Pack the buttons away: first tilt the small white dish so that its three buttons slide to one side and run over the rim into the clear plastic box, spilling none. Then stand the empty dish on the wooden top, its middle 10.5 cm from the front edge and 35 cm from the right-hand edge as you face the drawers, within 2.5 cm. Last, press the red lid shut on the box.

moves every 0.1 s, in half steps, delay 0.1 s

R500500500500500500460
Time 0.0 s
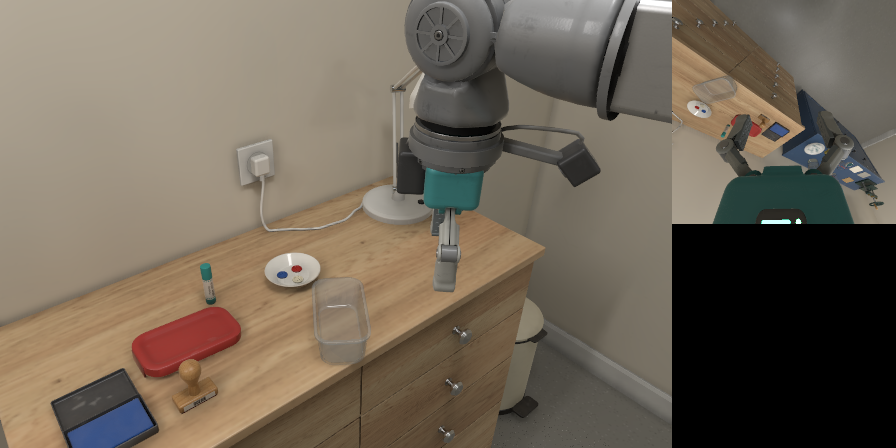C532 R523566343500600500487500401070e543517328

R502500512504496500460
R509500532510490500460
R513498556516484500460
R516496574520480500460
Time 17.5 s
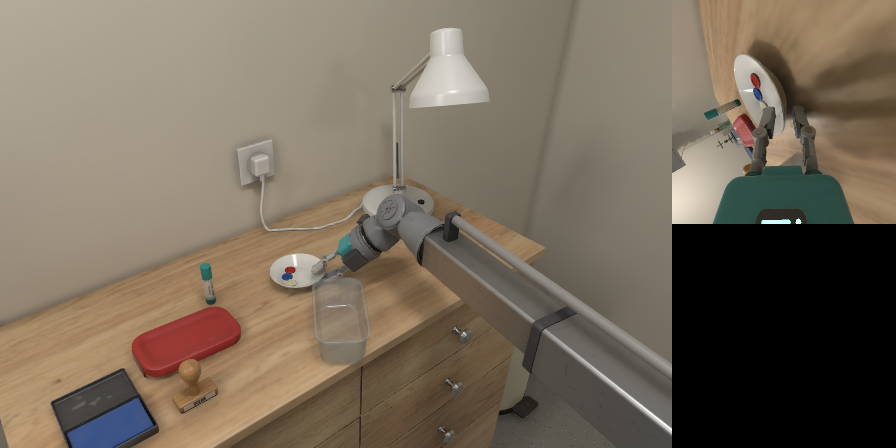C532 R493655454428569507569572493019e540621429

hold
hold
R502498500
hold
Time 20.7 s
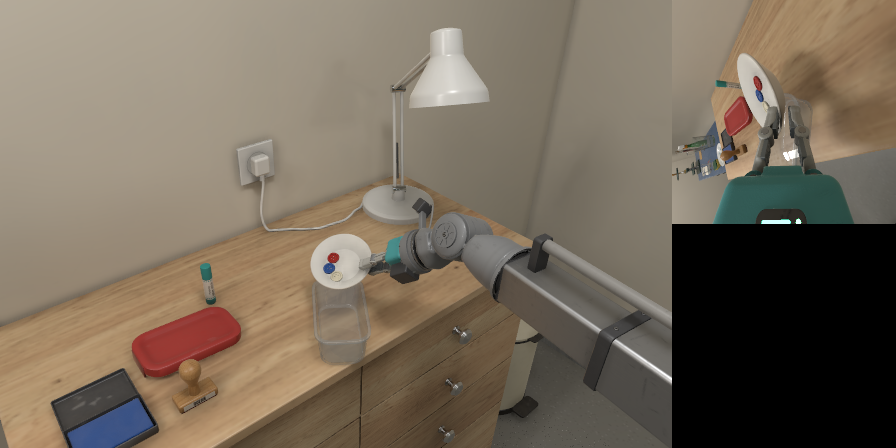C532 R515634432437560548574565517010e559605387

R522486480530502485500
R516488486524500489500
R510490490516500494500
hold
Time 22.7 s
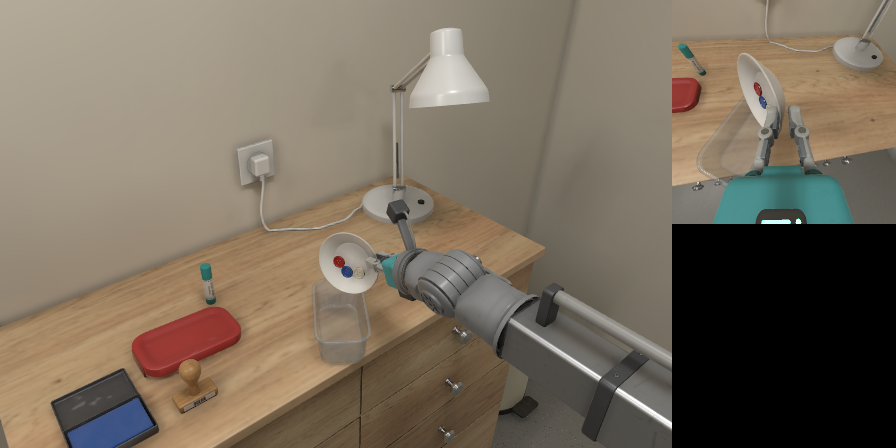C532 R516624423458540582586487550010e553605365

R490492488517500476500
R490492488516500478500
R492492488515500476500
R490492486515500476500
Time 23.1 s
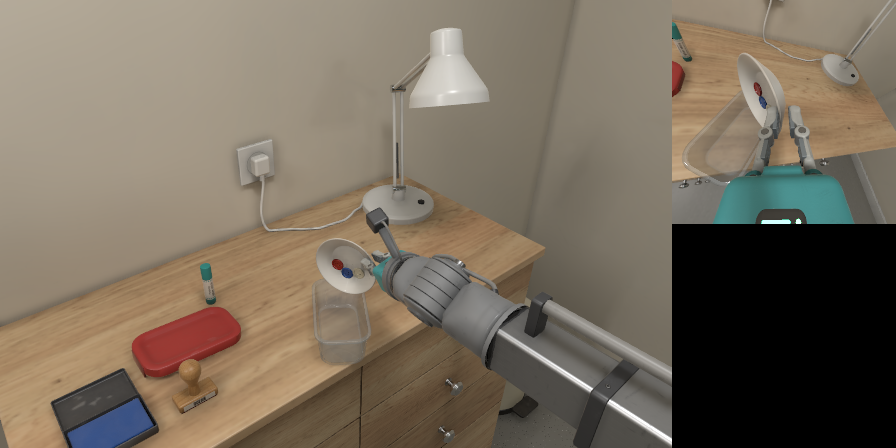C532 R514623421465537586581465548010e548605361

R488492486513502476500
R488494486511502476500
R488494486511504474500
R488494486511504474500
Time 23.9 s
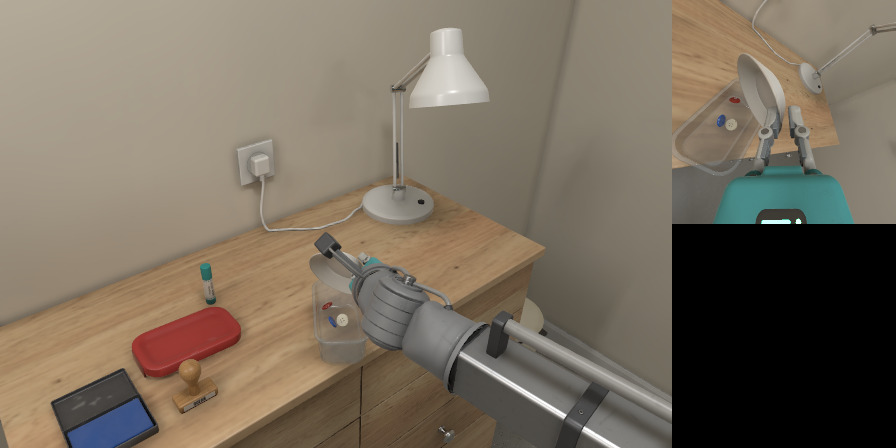C532 R508621415484532593562430535010e536605353

R492496494504506484500
R496498496502502492500
hold
hold
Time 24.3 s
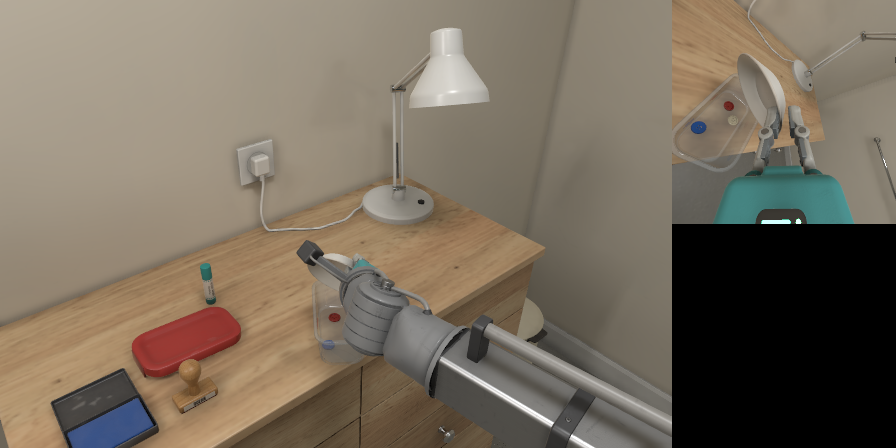C532 R507620414490531594555423531010e530605351

R500498500500500500500
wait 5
R502498500
hold
hold
hold
R506502504498498506500
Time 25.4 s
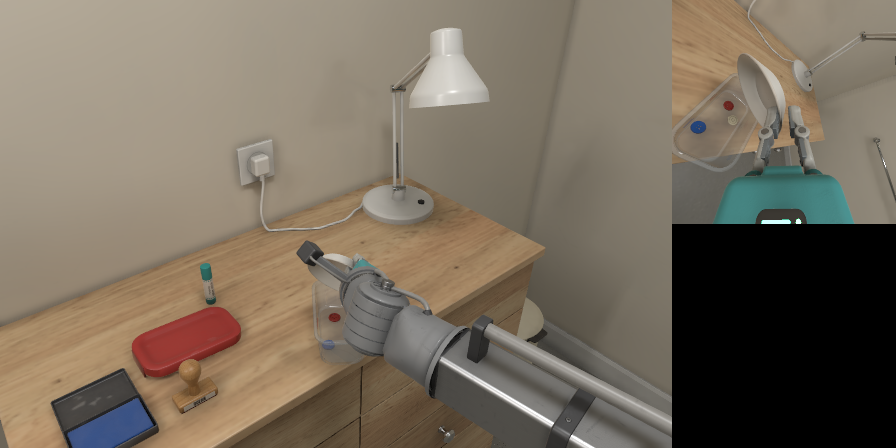C532 R507620414490531594555423531010e530605351

R512504506496496514500
R516504510495494524500
R518502514493492530500
R520504516491492534500
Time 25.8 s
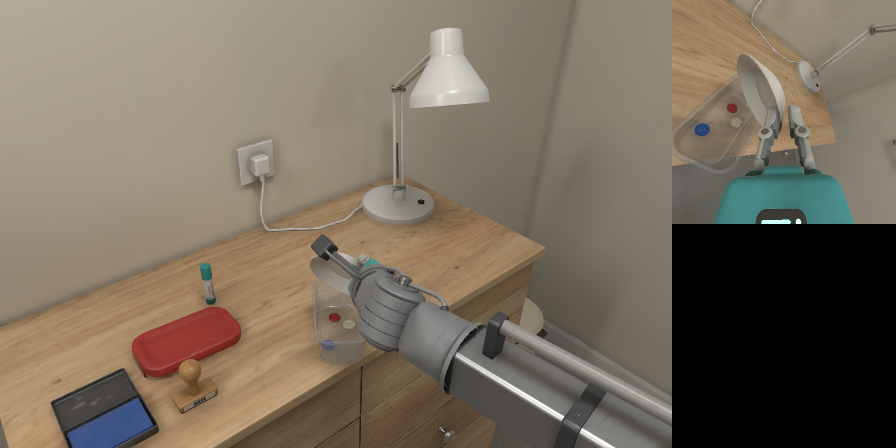C532 R509621415483533593563432536010e535605353

R518504516489492534500
R516506516487494534500
R514506518485498532500
R516506520483500530500
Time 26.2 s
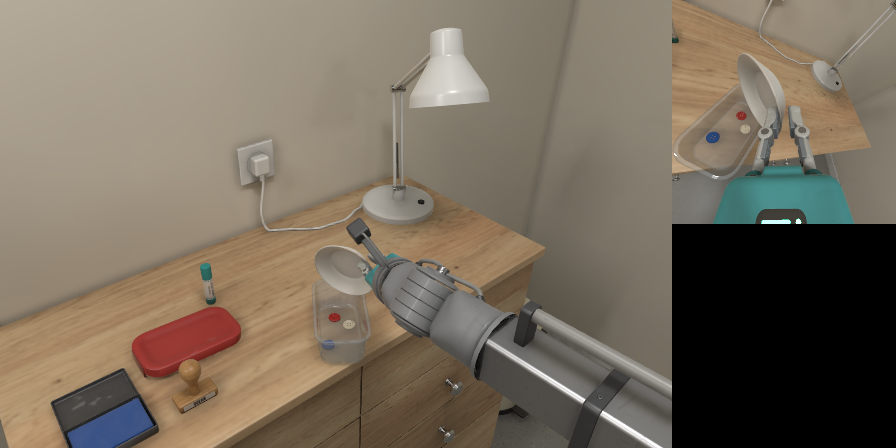C532 R513622419470536588576453545010e544605357

R516508520483500530500
R518508520483500532500
R518508520481502532500
R520508522479506530500
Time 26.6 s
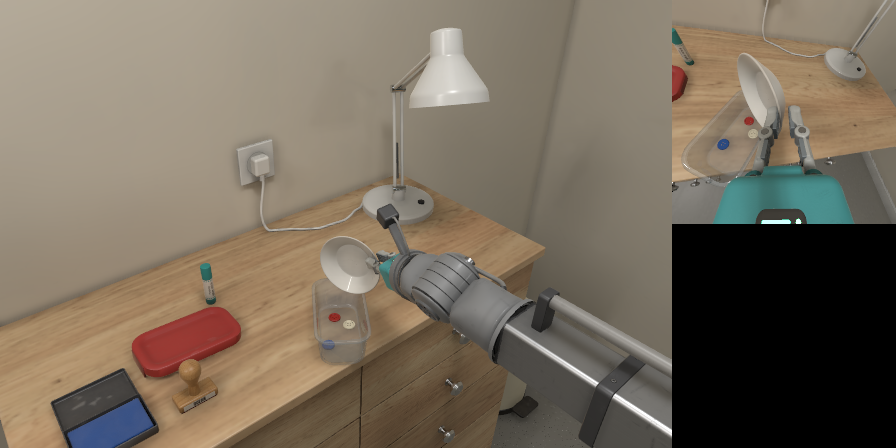C532 R517624423461539583584479549010e551605363

R520508522479506528500
R520506522481508528500
R520504520481508528500
R520502518483510528500
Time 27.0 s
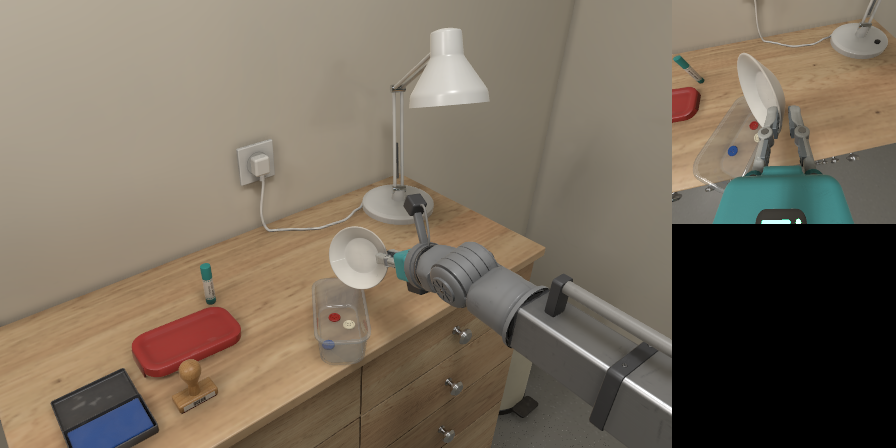C532 R521626428456543579589506546010e557605369

R520498516485512528500
R518496514485514530500
R518496514485516530500
R518496514485516528500
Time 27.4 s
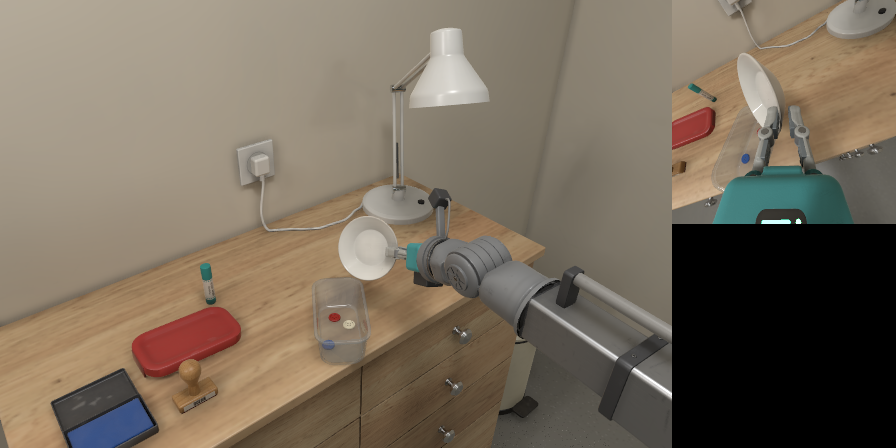C532 R525626431454543578588531536010e561605372

R518498512485516528500
R520506514481514524500
R522516517474510521500
R522522521470506519500
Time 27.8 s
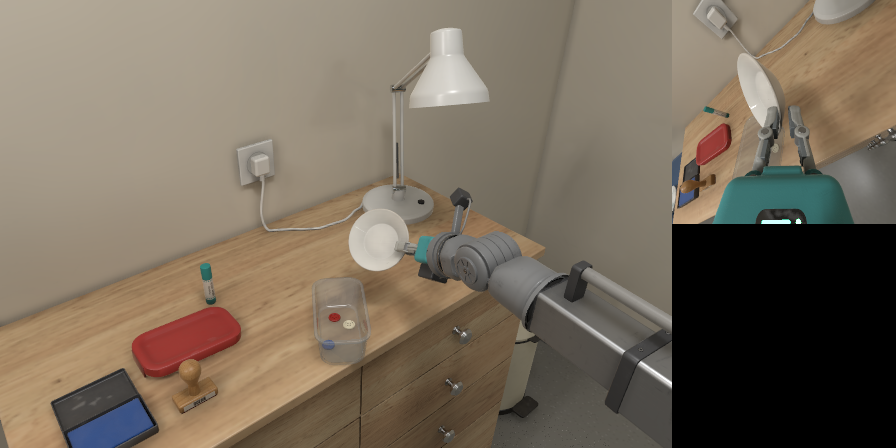C532 R529627434454544577584551520010e565605375

R520522520470504519500
R520518518470504519500
R520516516470504521500
R520516514470504521500
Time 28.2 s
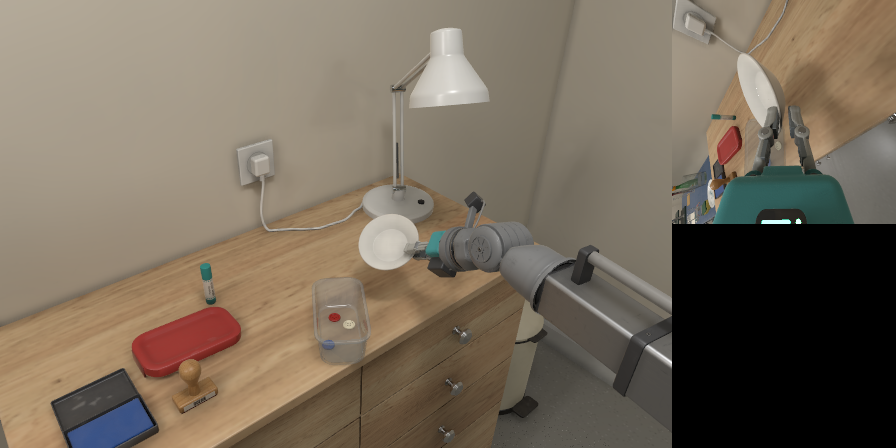C532 R534631439450554567575565504010e570605383

R516514512470504519500
R514510510470504519500
R512508508470504521500
R510506506471502523500
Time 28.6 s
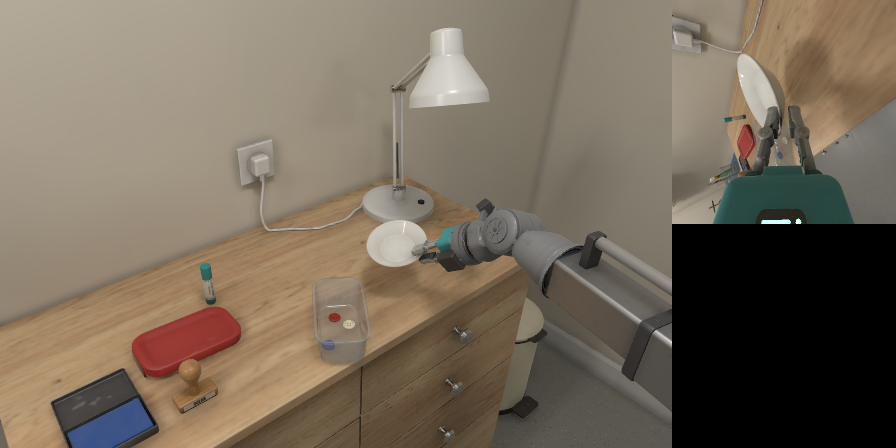C532 R537634441443560556565575486010e575605391

R508504504472502521500
R504500502478502516500
R500498500484500512500
R500498500490500506500
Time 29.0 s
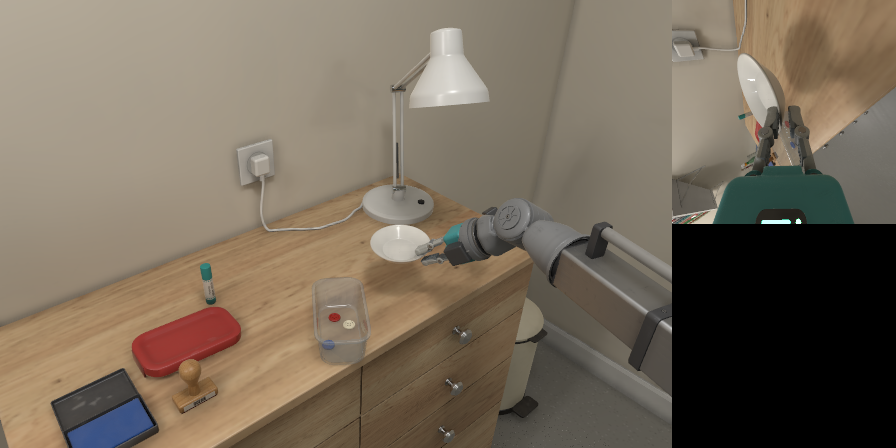C532 R538635442435561546554579471010e580605396

hold
hold
R500498500
R500506500e500508500
R500522500e500524500
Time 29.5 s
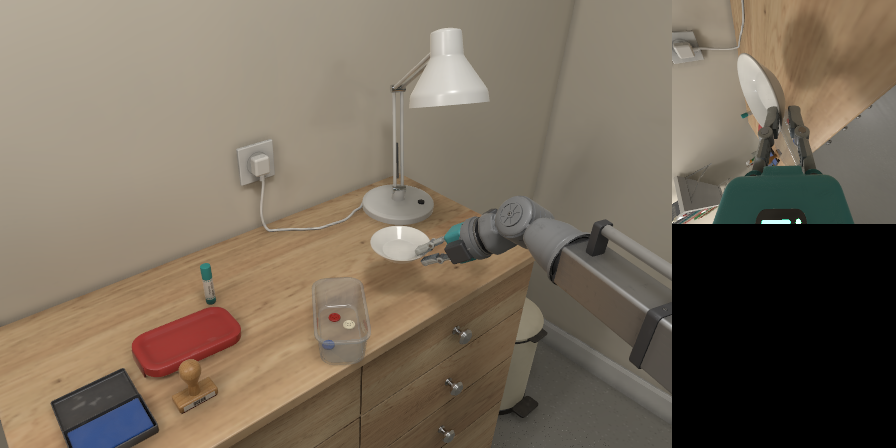C532 R538635442434561544553579468010e581606398

R500540500e500538500
R500552500e498544502
R500556500e498546502
R500552500e498544502
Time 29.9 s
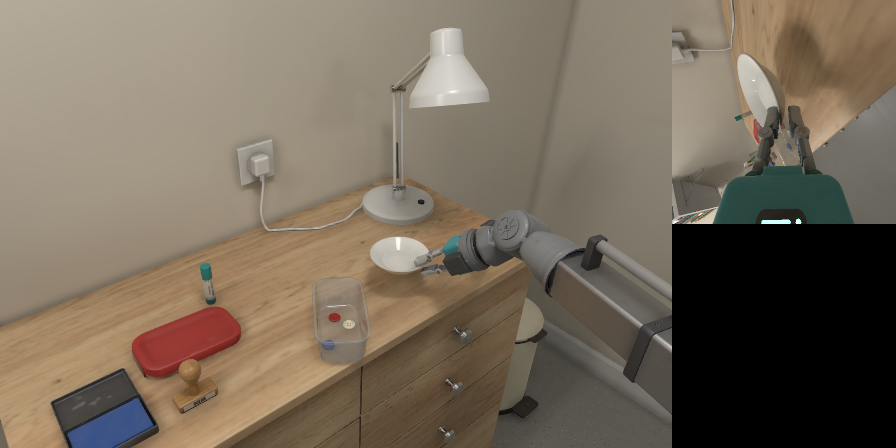C532 R538643442435562543553578468010e580612398

R500552500e500544500
R500548500e502544500
R500536500e504542496
R502518500e504524496
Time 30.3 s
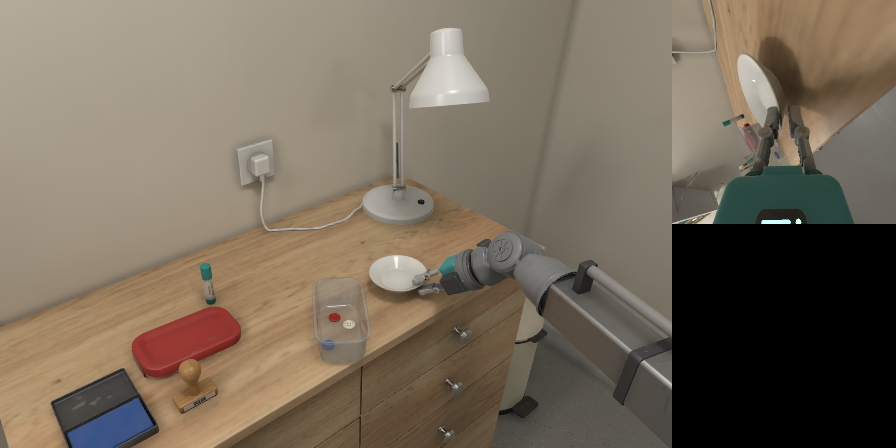C532 R538653442435563543554578468010e580622398

hold
hold
hold
hold
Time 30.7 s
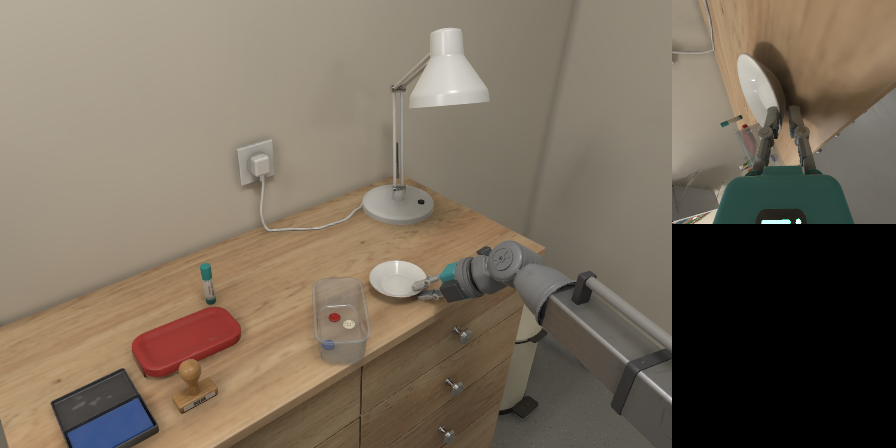C532 R539655442434561544553579468010e581625398

R500500500500500500510
R500500500500500500508
hold
hold
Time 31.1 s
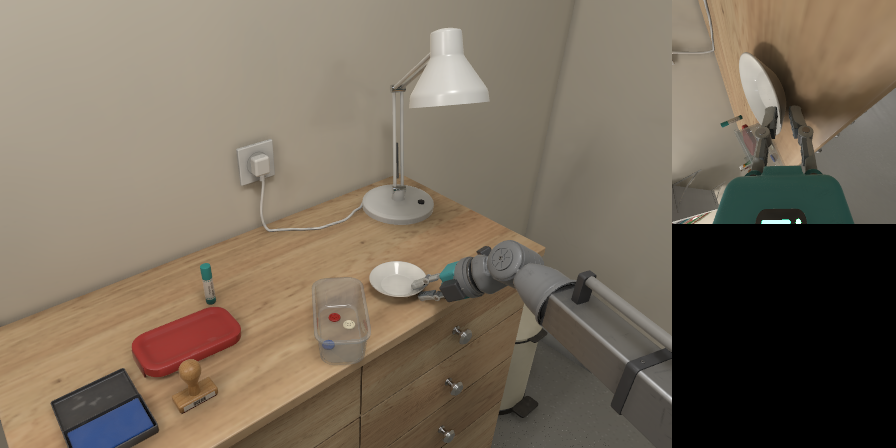C532 R538655442434561544553579468016e581625398

R502498498
R504496496502500502500
R510492494504500504500
R514488492504500506500
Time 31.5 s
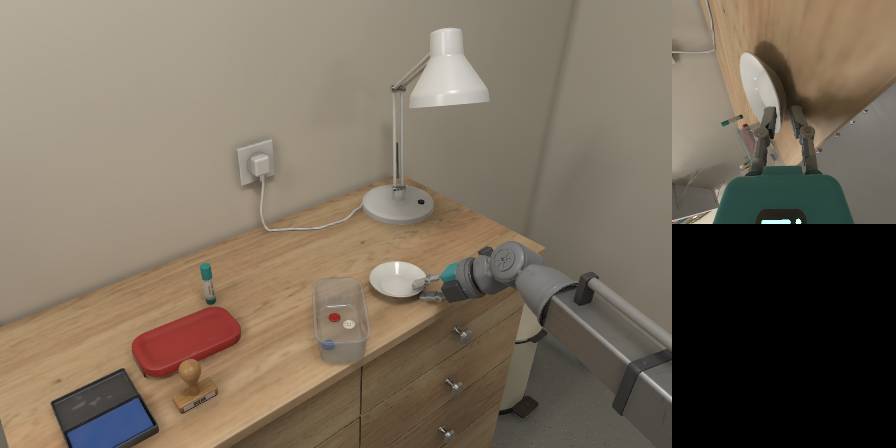C532 R539655441434560544552580469017e581625397

R518486488504500508500
R518486486506500508500
R516488490506500508500
R510492496
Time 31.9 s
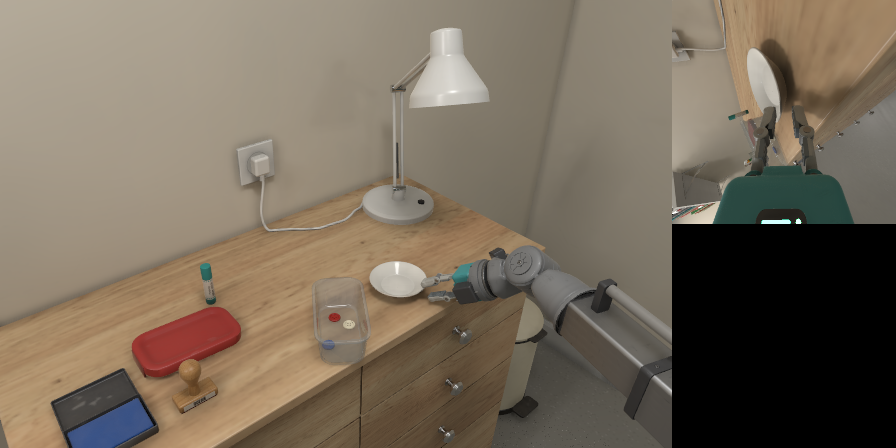C532 R543652439431555547547584472018e586625394

hold
hold
hold
R498492500e498490502
R498480500e498478502
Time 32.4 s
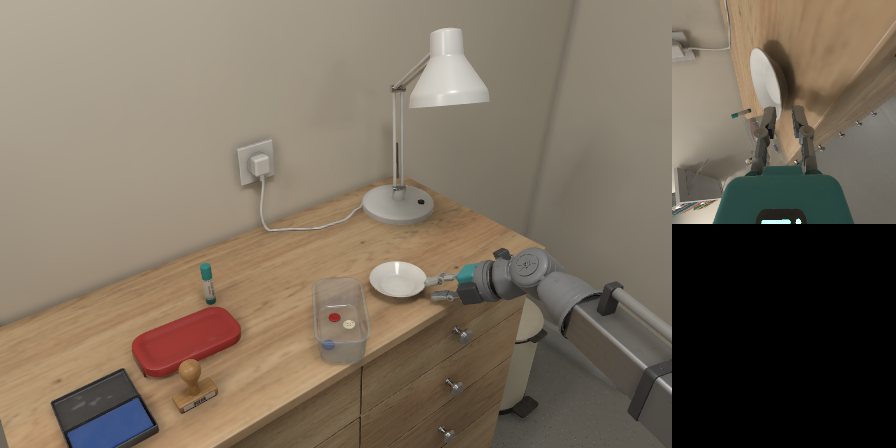C532 R544651439430553547546585473018e587626392

R500464500e500466500
R502452500e502458498
R500440500e504454498
R500442500e502456498
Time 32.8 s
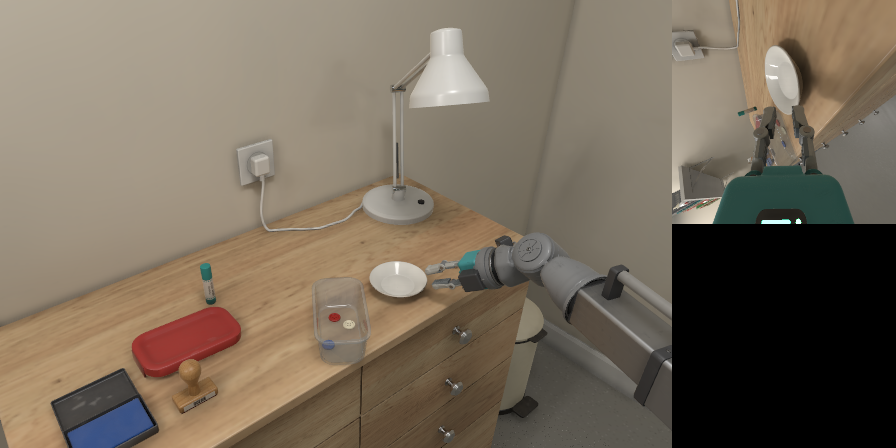C532 R543643439429553547546585473018e587619393

R500448500e502456500
R500450500e500456500
R500450500e500456500
R500448500e500456500
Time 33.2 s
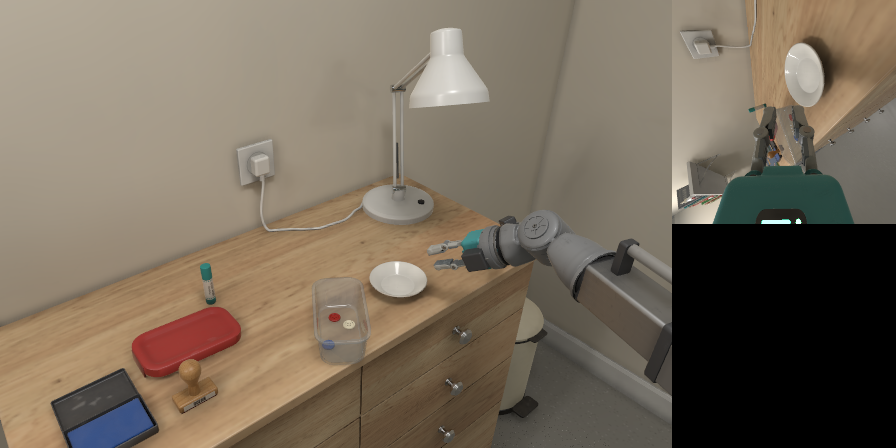C532 R543633439429552547545585474018e588609392

R500452500e500456500
R500462500e498456502
R500476500e498472502
hold
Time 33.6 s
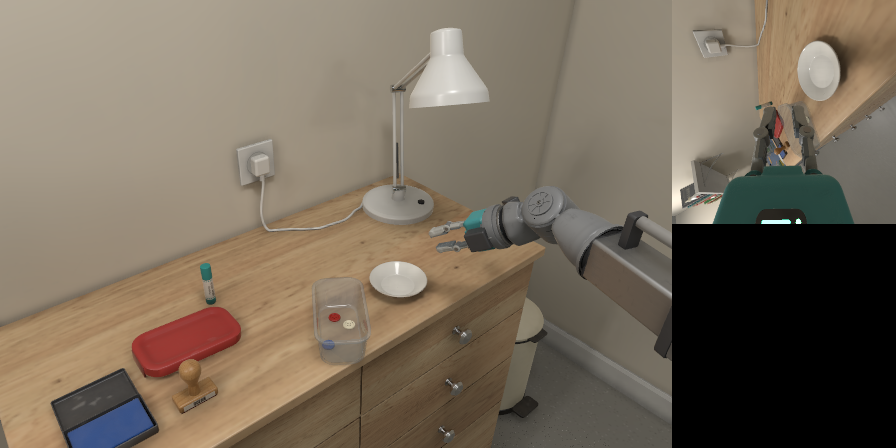C532 R543624439430553547546584473018e587599393

hold
hold
hold
R478500490500500500512
R454500481
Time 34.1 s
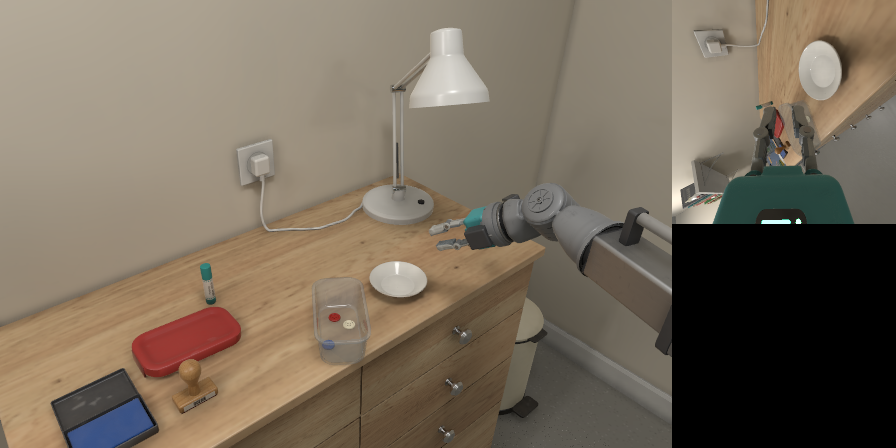C532 R543624439430553547546584473018e587598393

R427500474
R413500468
R407500464
R405498464
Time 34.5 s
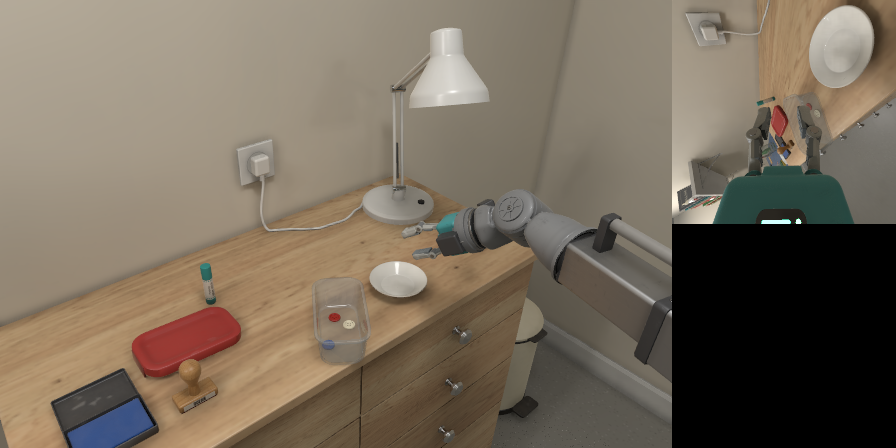C532 R529624433430554547546584473030e575598388

R407500464
R405500464
R405498464
R409502466498500500500
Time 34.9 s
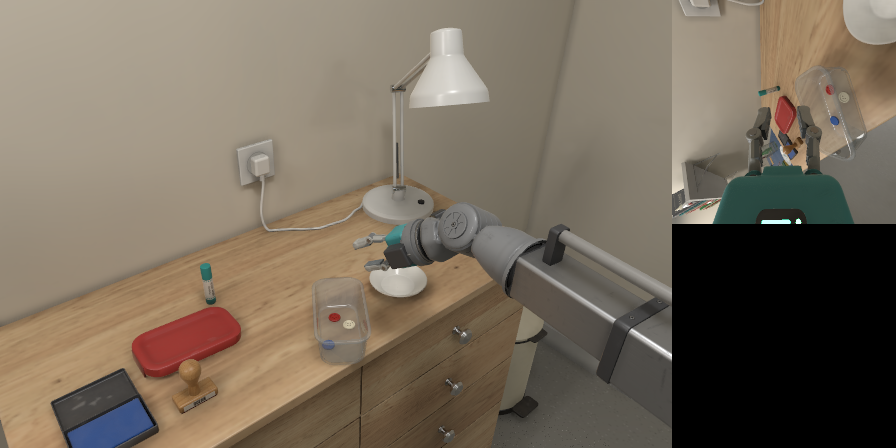C532 R509624425430554547547584473030e557598382

R419514470492502492500
R429528474488506484500
R437538477482508478500
R441540477479510474500
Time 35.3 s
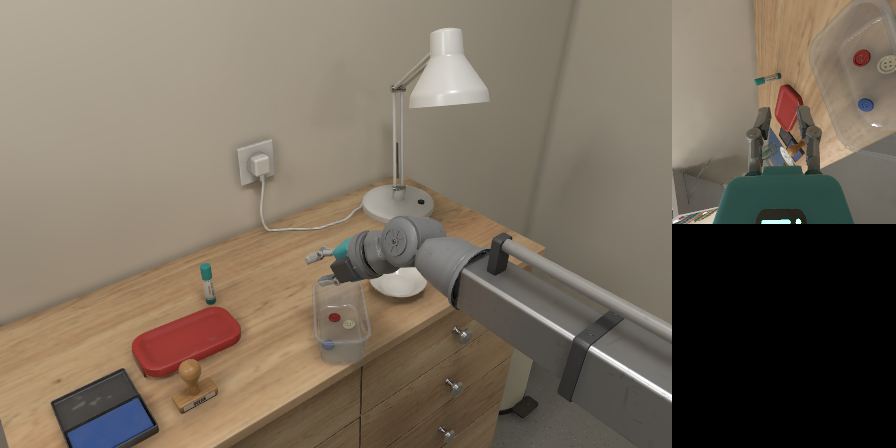C532 R491627419434560546551580468030e539598377

R442540479477510475500
R442538479475510475500
R442536479475510475500
R442532479475510477500
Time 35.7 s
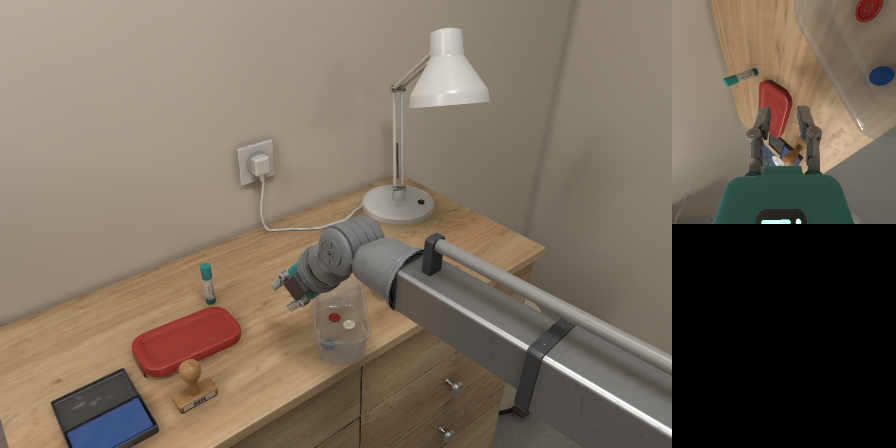C532 R478636414450578539561563452030e520598378

R442530481475510477500
R442526481475510477500
R442524481476510479500
R442520479474510479500
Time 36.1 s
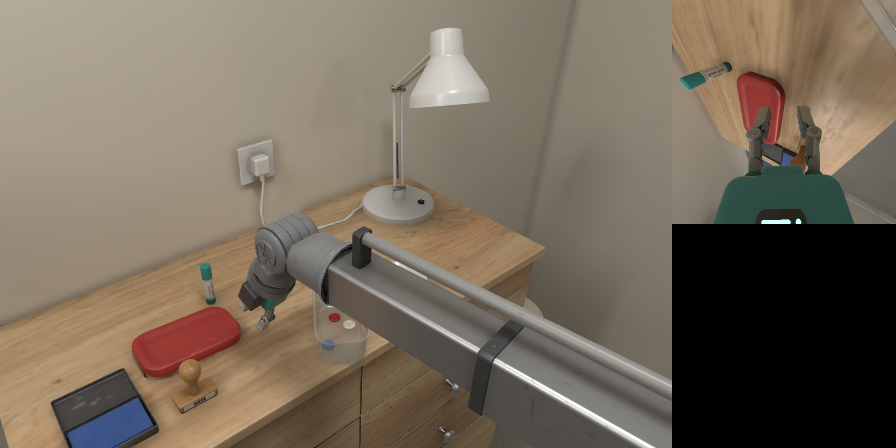C532 R466642410468591527566541437030e500597380

R442516481474510479500
R442512481474510479500
R442508481474510481500
R446504483474508483500
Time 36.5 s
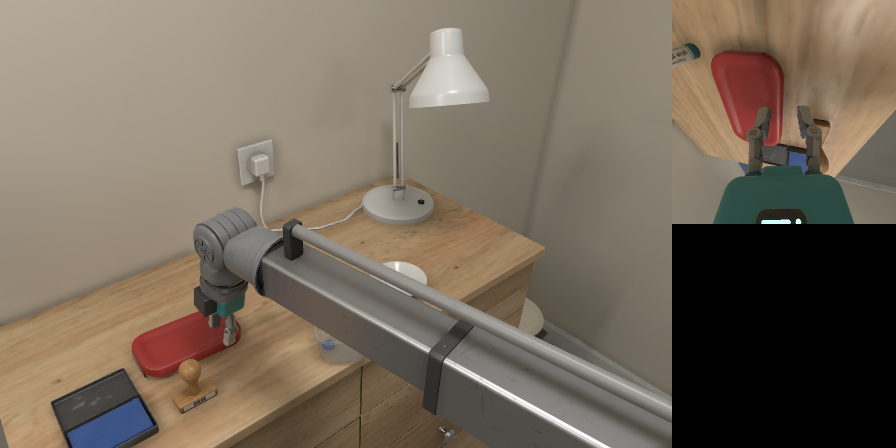C532 R453646405485598510565518426030e480598385

R462502487482506486500
R480500492490504492500
hold
R500498500
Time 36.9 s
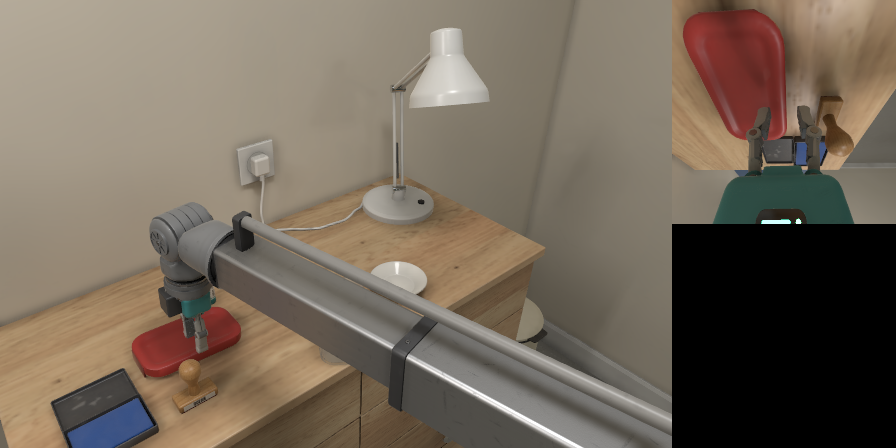C532 R444647402495600497562501422030e467598389

hold
hold
hold
R500504500
R500516500e500516502
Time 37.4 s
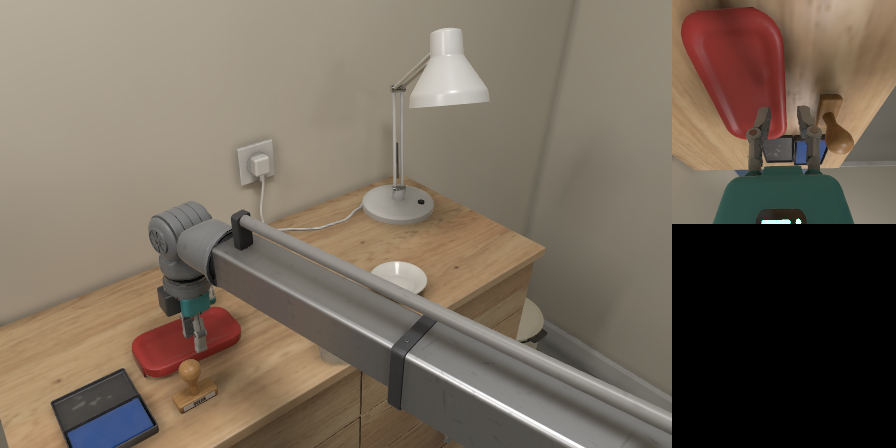C532 R444646402495600497562500422030e467598389

R500530500e500530502
R500532500e500532502
R500522500e500522502
hold
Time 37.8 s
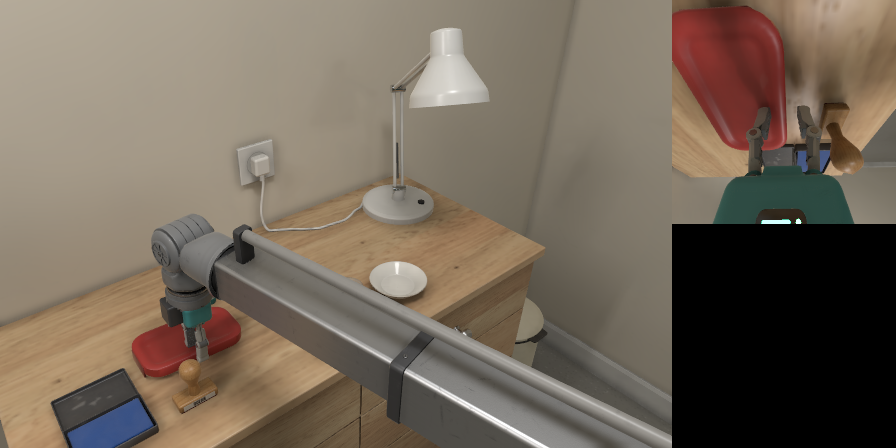C532 R444652402495600497562500422030e467603389

hold
hold
hold
R500498504500502500500
R498500506500502498470
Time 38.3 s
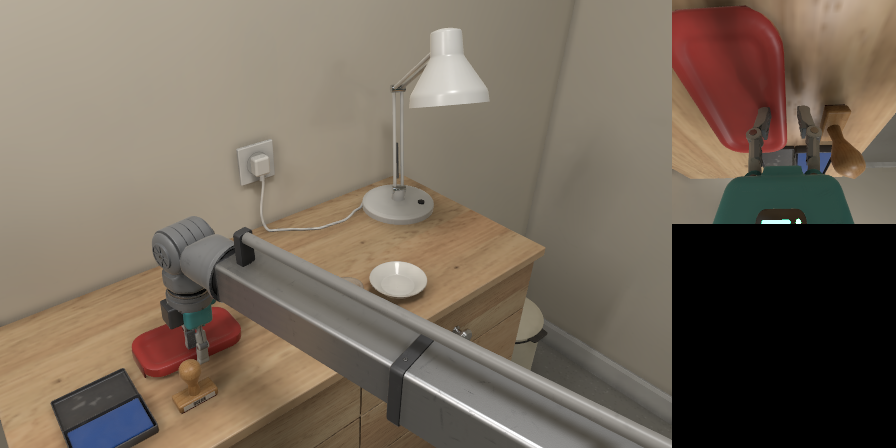C532 R444652403495600497562500422030e467604389

R498500506500502498500
hold
hold
hold
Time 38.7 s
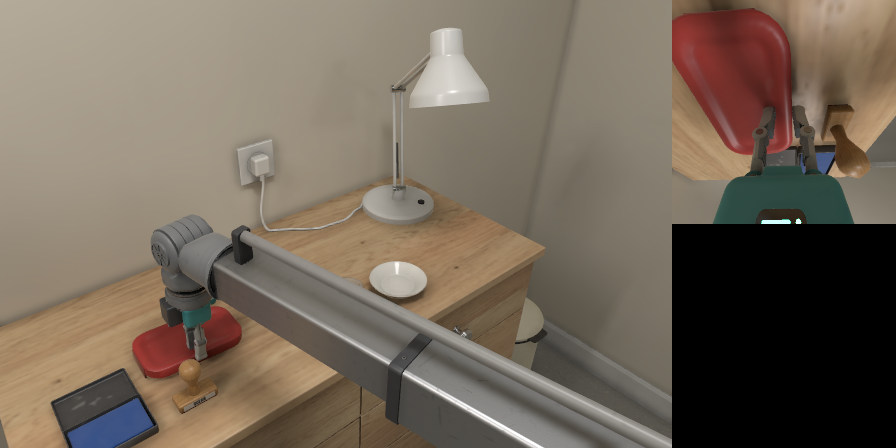C532 R444652403496600497561500421015e466604390

hold
hold
hold
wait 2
R500494500
